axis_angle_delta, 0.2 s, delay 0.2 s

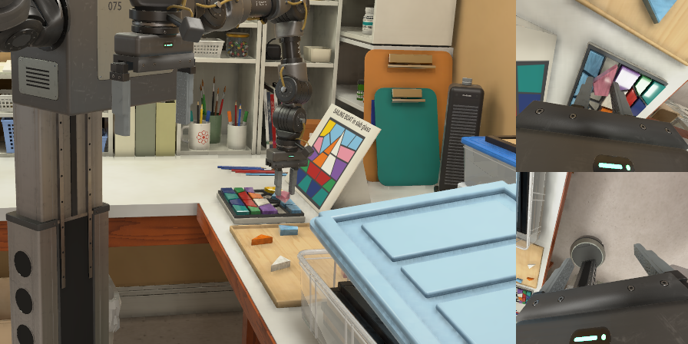R 512 -348 468, 0 0 -100, 0 -100 0, 110. L 100 622 81, 0 0 -100, -48 -88 0, 32. Base. Camera 1233 -1107 673, -56 79 -25, 81 59 5

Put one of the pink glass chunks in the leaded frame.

right position: 0.0 0.0 0.0
left position: -10.8 6.8 -0.1; rotation: -0.01 -0.01 -1.00 14.0; gripper: 0.0
base: 0.0 0.0 0.0
